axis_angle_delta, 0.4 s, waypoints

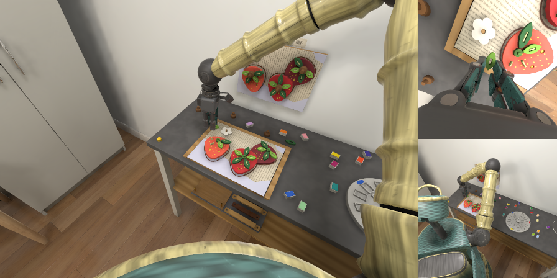R 735 -101 73, 1 0 -100, -91 41 -1, 18. Base. Head -8 46. Camera 129 -11 612, 69 -10 -72, -14 -99 0

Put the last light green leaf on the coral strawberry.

position: -1.1 0.1 -0.3; rotation: 0.02 0.07 -1.00 6.8; gripper: 1.1
base: 0.0 0.0 0.0
